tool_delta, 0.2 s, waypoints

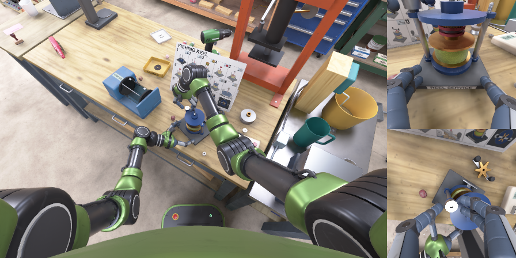R -33 761 518, 14 99 -3, 96 -15 -22, 31, tips 0 -25 145, 12 24 147, -12 24 147. L -44 868 432, 68 45 58, 62 8 -78, 109, tips 0 64 145, 12 -63 147, -12 -62 146. Base. Camera 1802, 0 89 46, 100 0 0

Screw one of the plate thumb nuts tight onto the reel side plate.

R500498499501506460499t500500500i500500500m500500500 L488503502500497501500t500500500i500501500m500499500 B500500500
